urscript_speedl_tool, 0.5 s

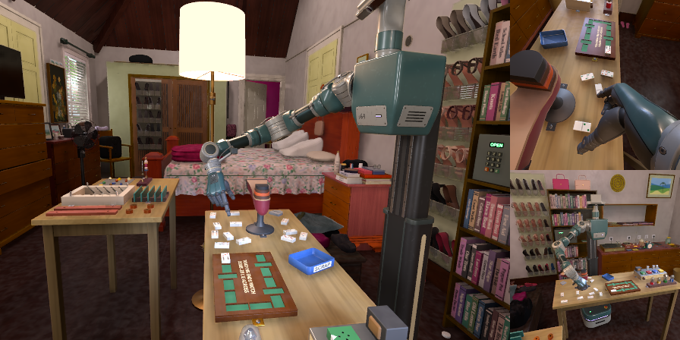R -84 325 1093, 44 87 21, -7 27 -96, 72, tips 15 -12 123, 16 105 124, 6 44 74, -10 40 66, -21 39 60. Base. Camera 1217, 1 17 99, 100 -3 0

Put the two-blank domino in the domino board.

speedl(in_tool([-0.015, -0.029, 0.015, 0.06, -0.03, -0.05]), a=5)
rq_move(64)
set_thumb([0.000, 0.000, 0.000])
set_index([0.000, 0.000, 0.000])
set_middle([0.000, 0.000, 0.000])
set_ring([0.000, 0.000, 0.000])
set_little([0.000, 0.000, 0.000])
set_base([0.000, 0.000, 0.000])
